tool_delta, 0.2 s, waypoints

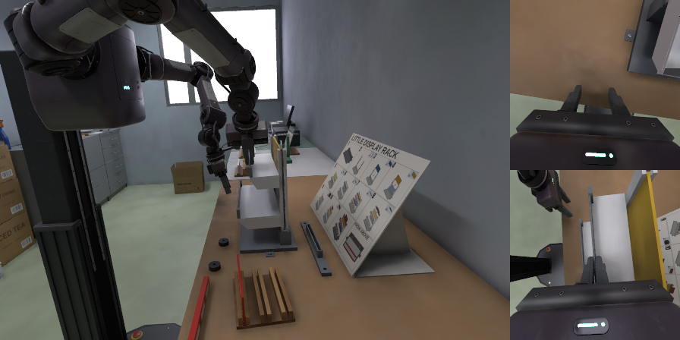R -25 191 813, 1 87 49, 100 -3 2, 3. L -122 353 1037, 26 97 3, 12 0 -99, 50. Base. Camera 416, -1 26 96, 100 5 0

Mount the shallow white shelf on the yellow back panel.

R499500501500500500517 L500500500 B500500500
